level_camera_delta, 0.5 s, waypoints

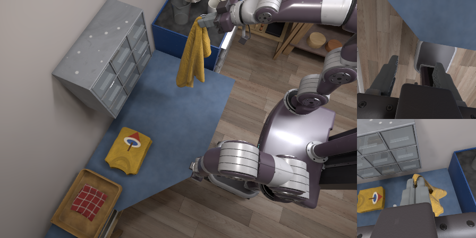R 87 548 555, -74 57 35, 43 -1 91, 5. L 94 985 75, 0 100 0, 42 0 91, 62. Base. Camera 1957, 0 94 33, 100 0 0

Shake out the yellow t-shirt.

R495500488500497500502 L493505529502496505508 B500500500
